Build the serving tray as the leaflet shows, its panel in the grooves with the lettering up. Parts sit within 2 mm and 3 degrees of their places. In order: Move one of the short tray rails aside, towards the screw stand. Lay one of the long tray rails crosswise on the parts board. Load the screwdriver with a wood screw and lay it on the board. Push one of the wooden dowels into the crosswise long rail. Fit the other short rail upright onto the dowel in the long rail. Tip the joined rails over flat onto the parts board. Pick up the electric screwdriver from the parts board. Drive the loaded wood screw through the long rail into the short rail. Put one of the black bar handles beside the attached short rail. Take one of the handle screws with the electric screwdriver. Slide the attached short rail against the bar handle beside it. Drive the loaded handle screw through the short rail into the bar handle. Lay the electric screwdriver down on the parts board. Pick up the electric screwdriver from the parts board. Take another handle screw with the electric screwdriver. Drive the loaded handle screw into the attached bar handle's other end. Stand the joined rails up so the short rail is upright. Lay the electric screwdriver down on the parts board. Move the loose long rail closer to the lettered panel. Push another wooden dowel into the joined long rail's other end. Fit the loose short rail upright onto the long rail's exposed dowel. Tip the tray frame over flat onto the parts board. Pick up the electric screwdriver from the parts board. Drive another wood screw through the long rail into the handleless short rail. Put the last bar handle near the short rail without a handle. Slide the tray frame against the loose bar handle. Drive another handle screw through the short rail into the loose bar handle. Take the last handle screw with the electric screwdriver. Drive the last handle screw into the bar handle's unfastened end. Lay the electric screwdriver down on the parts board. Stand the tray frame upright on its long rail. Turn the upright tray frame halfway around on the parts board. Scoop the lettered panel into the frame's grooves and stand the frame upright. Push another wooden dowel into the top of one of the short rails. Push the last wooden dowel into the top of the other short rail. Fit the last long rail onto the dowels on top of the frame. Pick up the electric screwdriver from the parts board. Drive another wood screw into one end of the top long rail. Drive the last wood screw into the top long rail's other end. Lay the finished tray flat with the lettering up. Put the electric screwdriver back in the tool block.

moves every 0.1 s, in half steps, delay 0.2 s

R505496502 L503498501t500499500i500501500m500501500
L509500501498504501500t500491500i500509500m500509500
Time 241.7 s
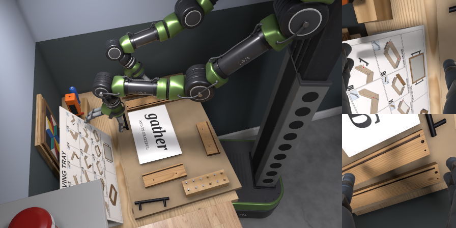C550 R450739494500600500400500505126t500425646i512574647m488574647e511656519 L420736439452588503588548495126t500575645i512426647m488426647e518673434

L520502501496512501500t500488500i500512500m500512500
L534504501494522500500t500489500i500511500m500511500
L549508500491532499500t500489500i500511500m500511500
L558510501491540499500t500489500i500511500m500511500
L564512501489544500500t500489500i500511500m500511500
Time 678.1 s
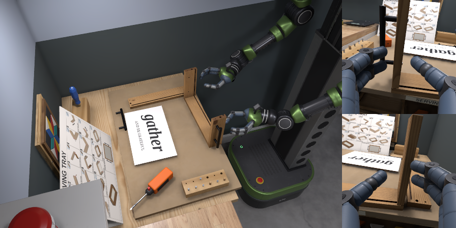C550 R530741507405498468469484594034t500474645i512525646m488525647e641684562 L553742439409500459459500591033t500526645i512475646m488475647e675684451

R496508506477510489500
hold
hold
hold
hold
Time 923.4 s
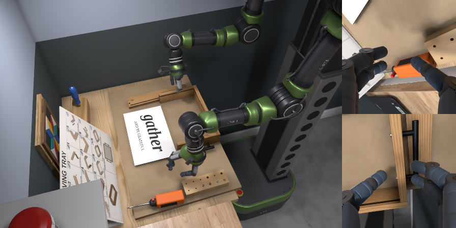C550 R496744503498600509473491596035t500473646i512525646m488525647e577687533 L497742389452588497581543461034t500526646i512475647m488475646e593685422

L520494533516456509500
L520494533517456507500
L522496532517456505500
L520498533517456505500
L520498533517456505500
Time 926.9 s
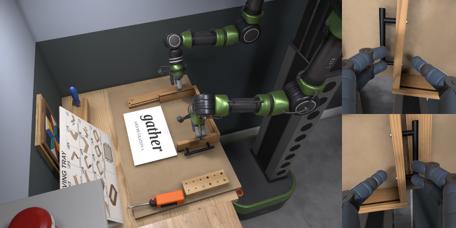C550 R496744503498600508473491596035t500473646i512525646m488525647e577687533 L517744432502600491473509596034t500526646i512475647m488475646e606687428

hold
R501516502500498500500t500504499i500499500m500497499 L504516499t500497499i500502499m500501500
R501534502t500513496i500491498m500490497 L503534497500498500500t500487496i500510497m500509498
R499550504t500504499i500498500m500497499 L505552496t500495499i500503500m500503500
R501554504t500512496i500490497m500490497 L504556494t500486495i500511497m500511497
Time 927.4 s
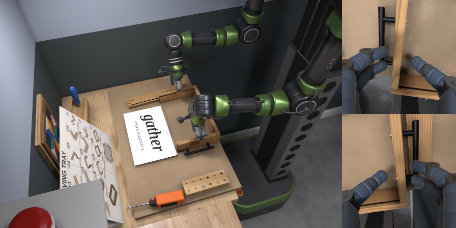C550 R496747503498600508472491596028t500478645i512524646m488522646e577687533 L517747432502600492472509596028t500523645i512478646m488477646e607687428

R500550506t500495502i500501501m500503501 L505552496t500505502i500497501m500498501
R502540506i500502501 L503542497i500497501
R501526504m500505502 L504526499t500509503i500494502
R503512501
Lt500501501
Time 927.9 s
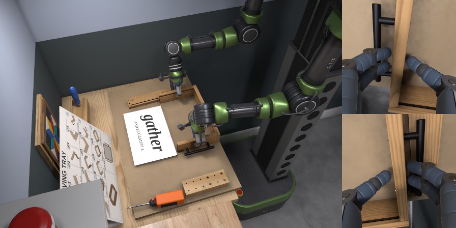C550 R496756504498600509472491596026t500478645i512521646m488521646e576687533 L517757431503600492471509595026t500522645i512479646m488479646e606687428

hold
hold
Rt500505500i500496500m500495500 Lt500494499i500505500m500504500
hold
Rt500505500i500495500m500495500 Lt500494499m500504500
Rt500505500i500495500m500495500 Lt500496500i500505500m500504500
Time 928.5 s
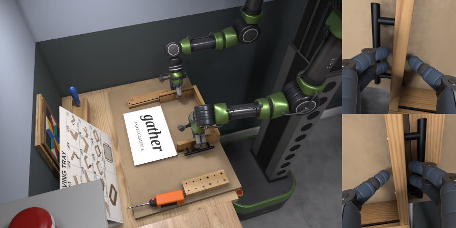C550 R496757504498600508472491596022t500480646i512520646m488519647e576687533 L517757431502600492471509595022t500519645i512481647m488481646e606687428

Rt500505500i500496500m500495500 Lt500496500i500505500m500504500
Rt500505500i500495500m500495500 Lt500496500i500505500m500504500
Rt500501500i500495500m500498500 Lt500501500i500502500m500504500
Rt500507497i500495498m500494498 Lt500494498i500505498m500504499
Rt500521489i500485493m500483492 Lt500480490i500516493m500515493
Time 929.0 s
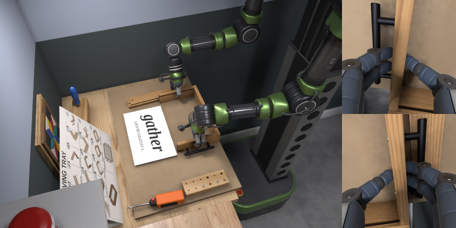C550 R496757504498600508472491596013t500484646i512515647m488515647e576687533 L517757431502600492471509595014t500516645i512485647m488485647e606687428

Rt500533479i500475487m500473486 Lt500468480i500526486m500525487
Rt500536476i500472485m500470484 Lt500465477i500529484m500528485
Rt500534477
Rt500533478 Lt500468479
hold
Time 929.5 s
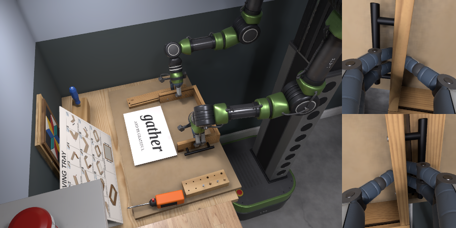C550 R496757504498600509472491595009t500487644i512514646m488513646e576687533 L517757431502600492471509595009t500513644i512487646m488487646e606687428

hold
R504492501498500505500 L504494499499500504500
R505488502498500511500 L504488501497500510500
R507480502496500518500 L506482500496500518500
R506476500494500524500 L508476499494500524500
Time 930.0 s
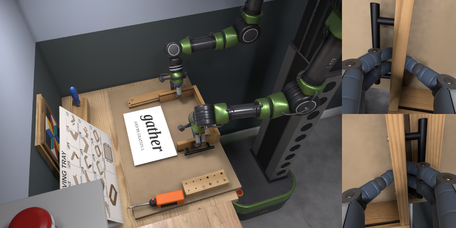C550 R496756504494600508472491596009t500487644i512514646m488513646e578687533 L517756431500600491471509595009t500513644i512487646m488487646e608687428

R500472494490500527500 L502474493493500528500
R490470489490500531500 L491472486492500531500
R478470480490500531500 L477472478492500531500
R467470473490498531500 L465474472490500531500
R456472467490498531500 L456474467490500531500
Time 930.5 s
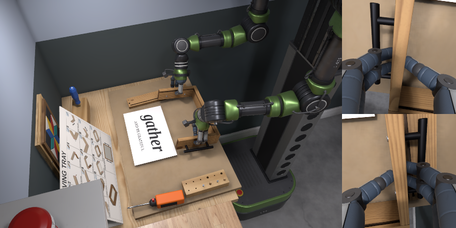C550 R495752502477597502474491596009t500487644i512514646m488513646e587687535 L516752429482597486470508595009t500513644i512487646m488487646e617688429

R451474464491500533500 L451476464491500533500
R448474461491500533500 L448476461491500533500
R448476461491500533500 L448478461491500533500
R450476461490500531500 L450478461491500533500
R453478464490500531500 L453480464492500532500
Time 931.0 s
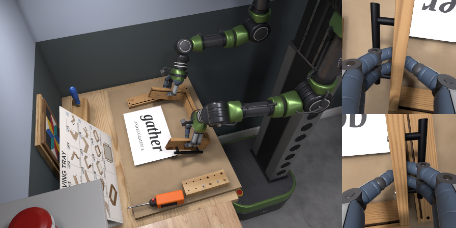C550 R484747494456590496475492597009t500487644i512514646m488513646e588687536 L505747422461590479468508594009t500513644i512487646m488487646e618687429

R459480468491500533500 L461480467492500531500
R469482473491500533500 L469482473490500531500
R483484481491498533500 L483482481491500533500
R498484488490498531500 L496484489491500533500
R514486497488498532500 L512486498491500533500
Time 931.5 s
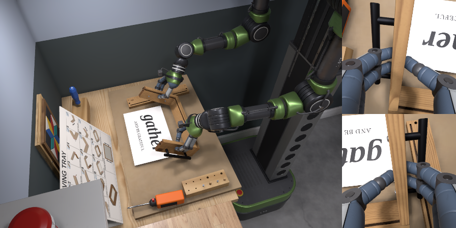C550 R475743488437577491477492597009t500487644i512514646m488513646e588687536 L496743415442577474466506594009t500513644i512487646m488487646e619687430

R524488502489500534500 L525488504491500533500
R532490508491500533500t500533480i500472485 L533490509491500533500
R533492509491500533500 L536492511492500532500
R535492509490500531500 L534494511492500531500
R533494509490500531500 L533494509492500531500
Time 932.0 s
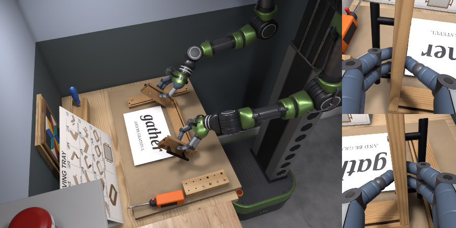C550 R479740488421560486478494597009t500487644i512514646m488513646e599686540 L500741416426560469465505594009t500513644i512487646m488486646e630686432

R536498511490500531500 L534496511490500531500
R536500511490500531500 L536498511491500533500
R536500511491500533500 L536500511491500533500t500469481m500528485
R536502511491498533500 L536502511491500533500
R536502511491498533500 L536504511490502531500
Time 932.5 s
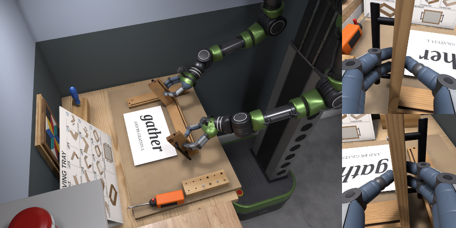C550 R485740490409537482479497598009t500487644i512514646m488513646e607684543 L507740418414538466464502593009t500513644i512487646m488486646e639684433

R534504511490500531500 L534504511490502531500
R531504510492500531500 L533506509492500531500
R531506508492500531500 L531506508492500531500
R528508507493500528500 L526508508493500528500
R524506506492500524500 L524508506492500524500
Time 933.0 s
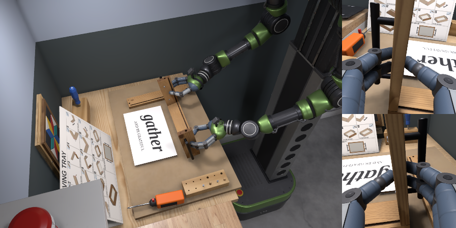C550 R491741492404518480480498598009t500487644i512514646m488513646e610683544 L512741419408518464464501593009t500513644i512487646m488487646e642683432

R519506506495500521500 L518506504493500522500
R517504505496500518500 L517506505493500517500
R512504504496500514500 L513504502496500514500
R510502503496500512500 L511502502497500510500
R508500504 L509502501
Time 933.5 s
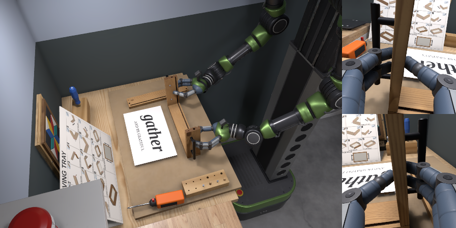C550 R495742493402503480480499598009t500487644i512513646m488513646e608684543 L516742420407503464464500593009t500513644i512487646m488487646e639684431

hold
L502498499501500502500
L502498499
hold
Rt500532480i500472484m500470483
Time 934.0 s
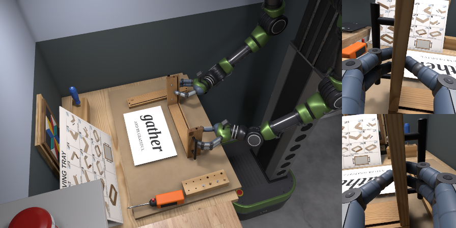C550 R496742493402499480480500598009t500487644i512513646m488513646e607684543 L517742421407500464464499593009t500513644i512487646m488487646e639684431

R503498501
hold
hold
hold
Rt500521490i500482492m500481492 Lt500480490i500518492m500518492
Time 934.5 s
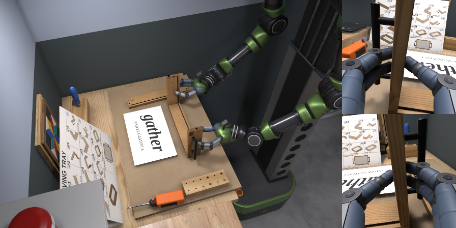C550 R496742493402499480480500598009t500487644i512513646m488513646e607684543 L517742421407500464464499593009t500513644i512487646m488487646e639684431

Rt500504499i500497499m500496499 Lt500496499i500503499m500503499
Rt500499500i500501500m500501500 Lt500501500i500499500m500499500
Rt500498500i500502500m500502500 Lt500502500i500497500m500497500
Rt500497500i500503500m500503500 Lt500503500i500497500m500497500
R500500500t500494500i500506500m500507500 Lt500506500i500493500m500493500
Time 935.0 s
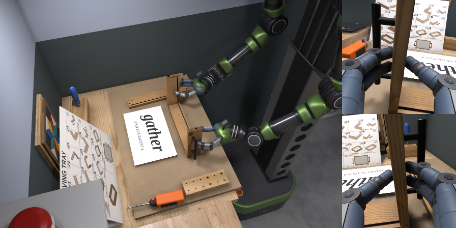C550 R496742493402499480480500598014t500484645i512515646m488515647e607684543 L517742420407500464464499593014t500516644i512485646m488485646e639684431

Rt500491500i500508500m500509500 Lt500509500i500492500m500493500
Rt500493500m500507500 L501500502t500507501
Lm500496501
hold
hold
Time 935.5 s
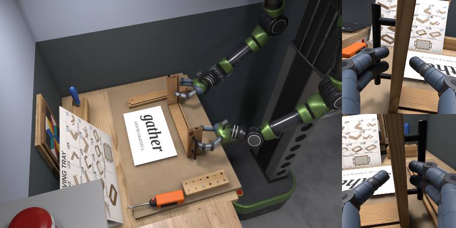C550 R496742493402499480480500598031t500475645i512523646m488524647e607684543 L517742421407500464464499593030t500525645i512477646m488477646e639684431

hold
R525500506 L519500506502500493500
R550500510 L540498516505500485500
R582502511503496503500 L569496526510500473500
R600502507506490511500 L586490527514498467500t500504500i500495501m500496500
R592506495513482519500 L582466496520492467500t500513500i500487501m500487500
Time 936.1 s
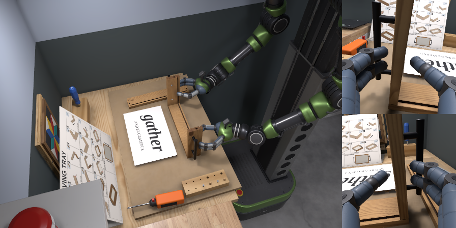C550 R502742494402500480480500598032t500475645i512524646m488524647e611683545 L522743423407508464464499593032t500525645i512476646m488476647e646682431

R570508481516474526500 L566440459524482472500t500521500i500479500m500479499
R547512472520470531500 L547424430525474480500t500518500i500482500m500482500
R537514468520468531500 L536422421524472483500
R535514466520468531500 L526436431521476486500m500495500
R533512467520466531500 L521450446516482490500
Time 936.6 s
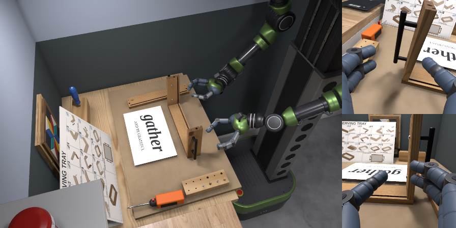C550 R517744491408486463465484592032t500475645i512524646m488524647e614682544 L536732416415531457453492588072t500545646i512456647m488456647e664673438

R534512471518466534500 L514472467509488495500
R533512473518466534500
R534512475516468533500 L502496495
R532510476516468533500
R532510478516468533500
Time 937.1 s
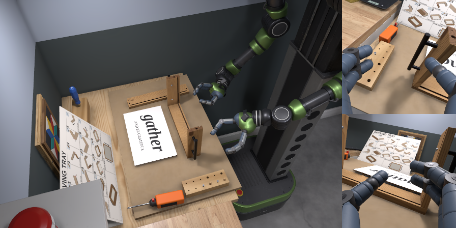C550 R524746484424472441452463579032t500475645i512524646m488524647e607684537 L539726409421538452445489583075t500547645i512455647m488454647e666670447

R531510478517466534500
R530510483515466535500
R529510487514466533500
R528510490514466533500
R527508492514466533500
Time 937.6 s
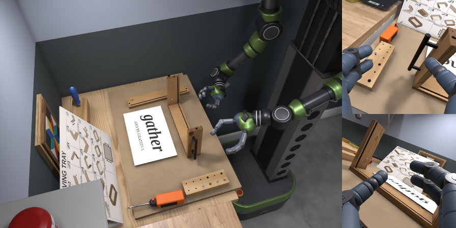C550 R532748480448464422447443562032t500475645i512524646m488524647e599686535 L538726409421538452445489583075t500547645i512455647m488454647e666670447

R527508492512466534500
R528508494512464534500
R526508495511464532500
R525508498511464532500
R524508502511464532500
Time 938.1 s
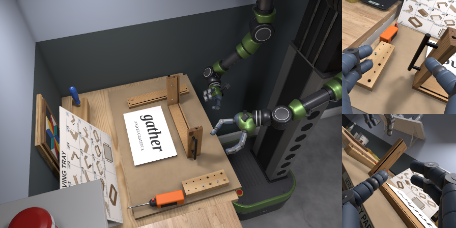C550 R539750478481463409450424541032t500475645i512524646m488524647e591687534 L538726409421538452445489583075t500547645i512455647m488454647e666670447

R523508505510464533500
R522506507510464533500
R524506506510464533500
R524506506510462533500
R524506506510462533500
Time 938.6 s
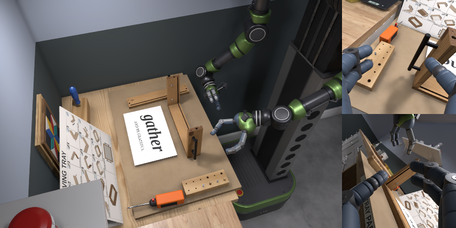C550 R544751479510468406460412526032t500475645i512524646m488524647e586688534 L538726409421538452445489583075t500547645i512455647m488454647e666670447

R522506507510462533500
R520506510509462531500
R519506512509462531500
R517506513509462531500
R517506513509462531500
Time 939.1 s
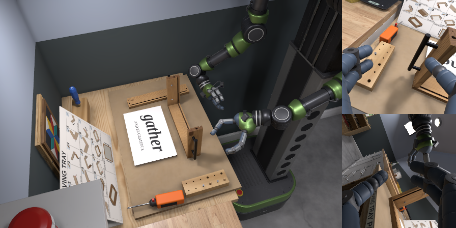C550 R549753481541480411476404511032t500475645i512524646m488524647e584688534 L538726409421538452445489583075t500547645i512455647m488454647e666670447

R519504512508462529500
R519504512508462529500
R519504512508460529500
R519504512506460530500
R517504511508462527500
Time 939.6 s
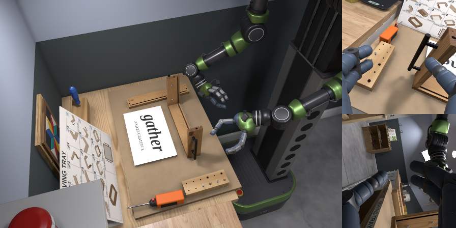C550 R553755484566496425496400501032t500475645i512524646m488524647e584688535 L538726409421538452445489583075t500547645i512455647m488454647e666670447

R512504509505474520500
hold
R503500503501494504500
R503500501
hold
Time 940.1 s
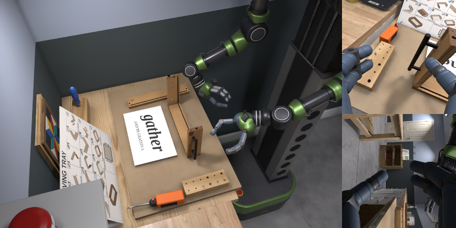C550 R556756486578508438508400498032t500475645i512524646m488524647e585688535 L538726409421538452445489583075t500547645i512455647m488454647e666670447

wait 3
L500500500
hold
hold
R506500504501488510500
R511502507504474518500
R514504510507464525500
R517504511508460527500
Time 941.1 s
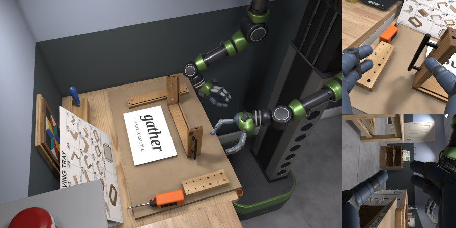C550 R556756486581512442513401498032t500475645i512524646m488524647e585688535 L538726409421538452445489583075t500547645i512455647m488454647e666670447

R517504511508460529500
R517504511508460527500
R516504509508460527500
R515504507509460526500
R517506505509460526500
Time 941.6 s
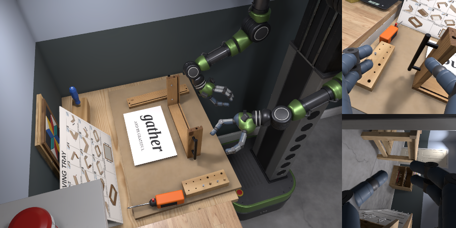C550 R560757489589529466530405498032t500475645i512524646m488524647e588687536 L538726408421538452445489583075t500547645i512455647m488454647e666670447

R514506504509460526500
R513504502509460526500
R513504502509460526500
R515504501509460526500
R515506501509460526500
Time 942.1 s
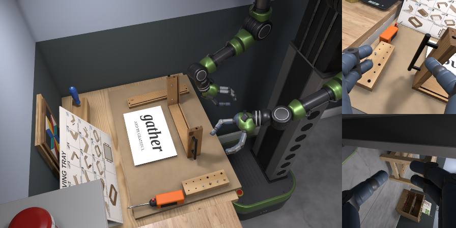C550 R562759490588547494548412504032t500475645i512524646m488524647e589687539 L538726408421538452445489583075t500547645i512455647m488454647e666670447

R516506498509460526500
R516506497509458526500
R514504493509458526500
R512506492511460526500
R511506490511460526500
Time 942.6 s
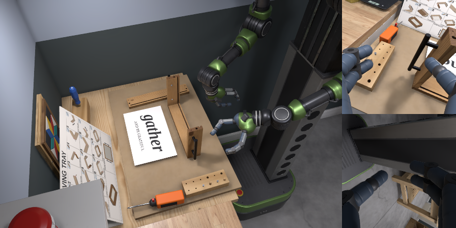C550 R565760491575563522561422514032t500475645i512524646m488524647e589687542 L538726409421538452445489583075t500547645i512455647m488454647e666670447

R513506489511460526500
R512506487511460526500
R512506487511460526500
R514508485511460526500
R513508483511460526500
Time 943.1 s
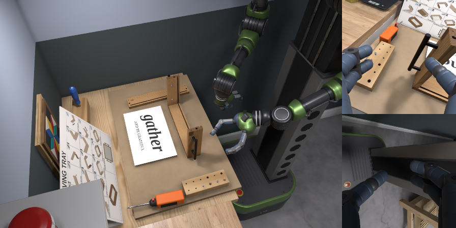C550 R567762489549572549569434529032t500475645i512524646m488524647e586687542 L538726408421538452445489583075t500547645i512455647m488454647e666670447

R512508479511462526500
R511508477511462526500
R511508477511462526500
R513508478511460526500
R513508476512460528500
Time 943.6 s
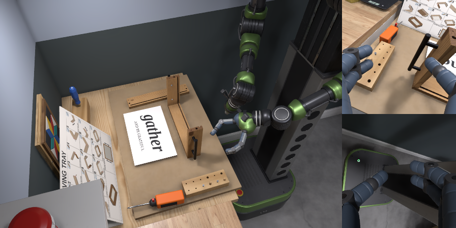C550 R569764486522574564571443542032t500475645i512524646m488524647e583687538 L538726408421538452445489583075t500547645i512455647m488454647e666670447

R512508474512460528500
R511508473512462528500
R511510471512462528500
R510510469512462528500
R510510469512462528500
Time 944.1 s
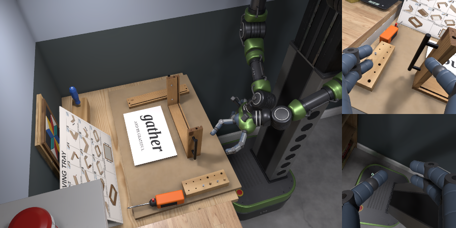C550 R570766480485568572566453558032t500475645i512524646m488524647e583687530 L538726408421538452445489583075t500547645i512455647m488454647e666670447

R509510471509464526500
R510508473509466524500
R507508478507472521500
R505506483505480515500
R503504490503488509500
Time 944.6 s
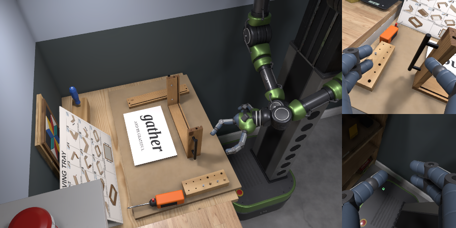C550 R571767474458558570559459570032t500475645i512524646m488524647e587686520 L538726408421538452445489583075t500547645i512455647m488454647e666670447

hold
hold
hold
hold
hold
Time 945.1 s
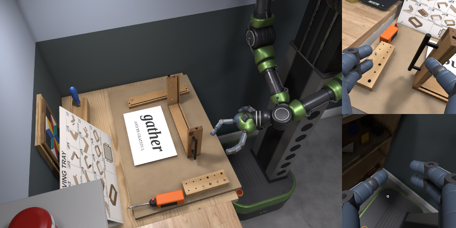C550 R572768472449554567556461573032t500475645i512524646m488524647e588686518 L538726408421538452445489583075t500547645i512455647m488454647e666670447

hold
R497500503
hold
hold
R499500503
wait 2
B501504500
B505515499
B510530498
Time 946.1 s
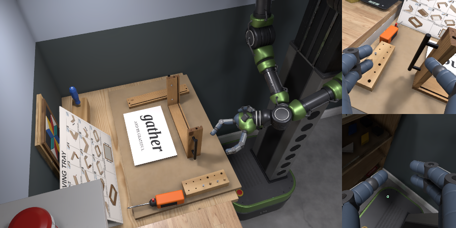C550 R571768473449554567556461573032t500475645i512524646m488524647e588686518 L538726408421537452445489583075t500547645i512455647m488454647e666670447

L499502492502500499500 B513540498
B514541498
B512534498
B507520499
hold
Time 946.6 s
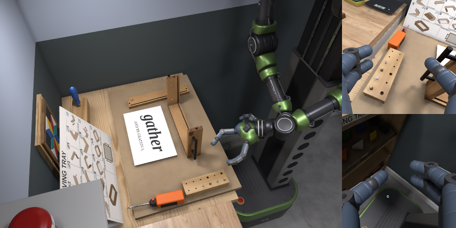C550 R571768455450554568556461573032t500475645i512524646m488524647e587686499 L537726391420538453445488583075t500547645i512455647m488454647e664670428

hold
hold
hold
hold
hold
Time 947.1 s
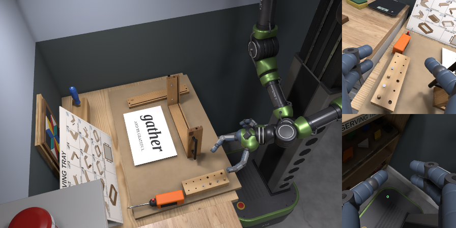C550 R571768454450554567556461573032t500475645i512524646m488524647e587686499 L537725390420538453446489583075t500547645i512454647m488454647e665670426

hold
hold
hold
hold
hold
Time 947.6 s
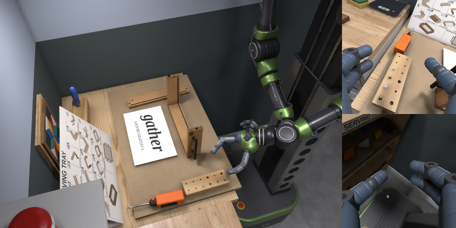C550 R571768452450554568556461573032t500475645i512524646m488524647e587686498 L537726388420538453445488583075t500547645i512454647m488454647e665670426

hold
hold
L498500505494506500500
L498500513487510500500
L496502525477518502500
